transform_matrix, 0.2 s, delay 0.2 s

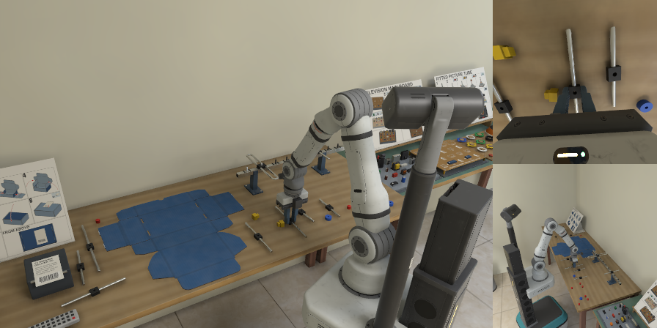R 423 -84 17, 0 0 -100, -32 -95 0, 21. Base. Camera -330 1009 1003, 58 -65 -49, -73 -68 2
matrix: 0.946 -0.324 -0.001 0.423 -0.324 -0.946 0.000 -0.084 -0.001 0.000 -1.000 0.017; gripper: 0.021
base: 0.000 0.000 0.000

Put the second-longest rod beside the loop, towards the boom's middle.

matrix: 0.946 -0.324 0.000 0.422 -0.324 -0.946 0.000 -0.085 0.000 0.000 -1.000 0.061; gripper: 0.010
